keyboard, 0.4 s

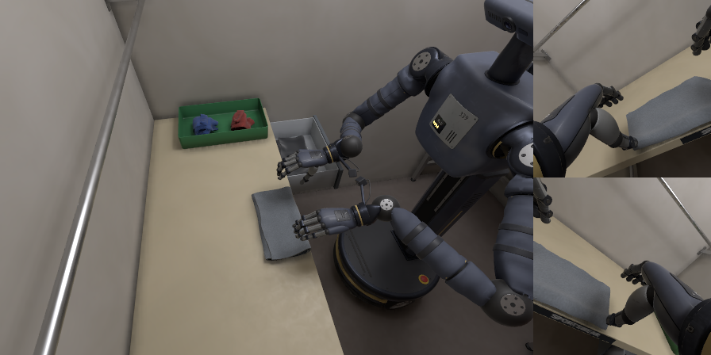R 89 733 616, -54 84 -8, -82 -54 -16, 82, tips 15 -2 125, 21 95 126, 4 95 125, -12 96 121, -28 96 107. L 129 733 420, -54 84 0, 83 54 17, 82, tips 15 2 124, 21 -95 125, 4 -95 126, -13 -96 122, -28 -97 106. Base. Camera 1636, 0 76 65, 100 0 0

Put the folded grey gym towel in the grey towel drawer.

R> d18 f38 w4 k2 j10 x1 L> d18 f37 w4 k2 j9
